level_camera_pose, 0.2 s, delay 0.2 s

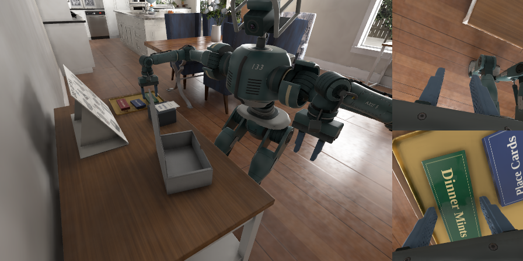R -275 522 1176, 1 100 -1, -88 0 -47, 68. L 338 390 482, -1 100 -1, -65 0 76, 41. Base. Camera 551, 1 55 84, 100 -2 0
R431631544501600499412500453068 L584598371499600499435500576041 B500500500

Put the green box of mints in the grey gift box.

R431634544500600499412500453068
